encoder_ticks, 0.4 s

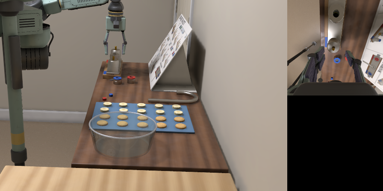R joints -70 106 71 108 69 102 79, 653 98 126, 0 0 -100, 85 -53 0, 62. Torso joints 618. Base. Camera -377 -1419 558, 59 74 -33, 79 -61 5
1249,3254,2861,3278,2829,3204,2952,62,618,0,0,2048

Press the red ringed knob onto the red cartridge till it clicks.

1368,3252,2847,3253,2830,3226,3125,50,618,0,0,2048
